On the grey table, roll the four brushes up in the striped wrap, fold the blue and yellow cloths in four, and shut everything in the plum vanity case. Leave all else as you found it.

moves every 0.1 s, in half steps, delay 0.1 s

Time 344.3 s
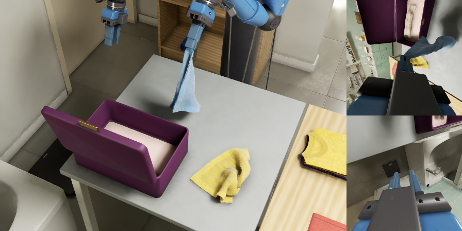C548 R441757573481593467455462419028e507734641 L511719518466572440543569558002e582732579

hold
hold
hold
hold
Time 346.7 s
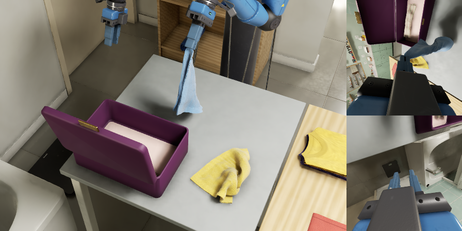C548 R441757573481593467455462419028e507734641 L511719518466572440543569558002e582732579

hold
hold
hold
hold
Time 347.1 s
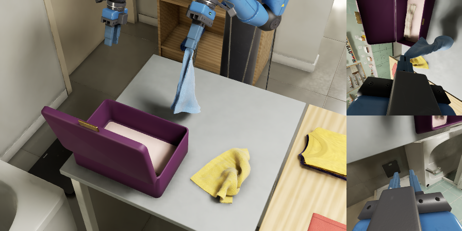C548 R441757573481593467455462419028e507734641 L511719518466572440543569558002e582732579

hold
hold
hold
hold
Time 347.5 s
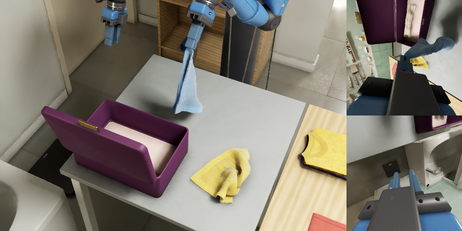C548 R441757573481593467455462419028e507734641 L511719518466572440543569558002e582732579

hold
hold
hold
hold
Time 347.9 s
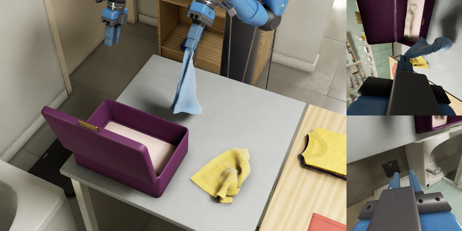C548 R441757573481593467455462419028e507734641 L511719518466572440543569558002e582732579

hold
hold
hold
hold
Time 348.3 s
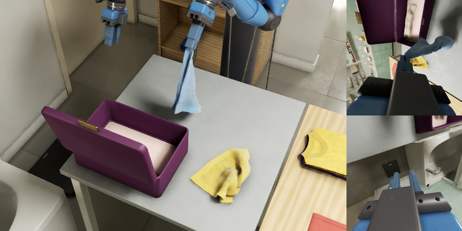C548 R441757573481593467455462419028e507734641 L511719518466572440543569558002e582732579

hold
hold
hold
hold
